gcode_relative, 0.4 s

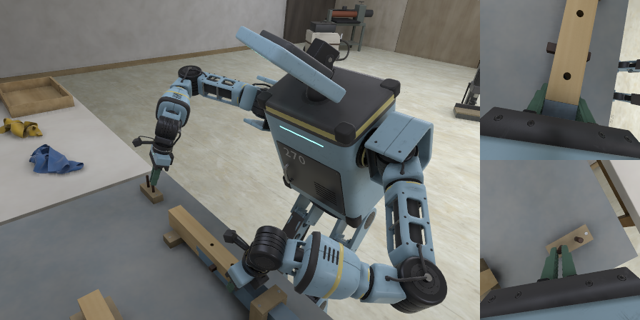R 475 -376 77, 29 -10 -95, -29 -96 1, 9. L 499 135 48, 0 -42 -91, -100 0 0, 44. Base. Camera 884 564 742, -57 -65 -50, -77 64 4

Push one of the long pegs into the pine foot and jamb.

T1 G91 G1 X-0.2 Y0.1 Z10.2 A0.0 B0.0 C0.0 S0.0
T2 G91 G1 X0.0 Y0.0 Z0.0 A0.0 B0.0 C0.0 S34.0
